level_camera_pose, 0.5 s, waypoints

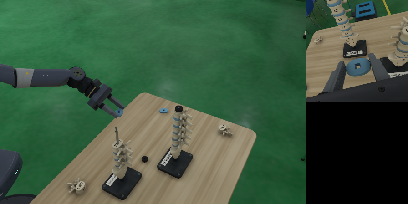R -146 820 946, 78 55 -30, -36 -1 -93, 47. Base. Camera 1089, 0 63 77, 100 0 0
R463705486578555470464499407047 B500500500

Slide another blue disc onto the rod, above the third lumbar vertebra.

R453683454574553458450500413041
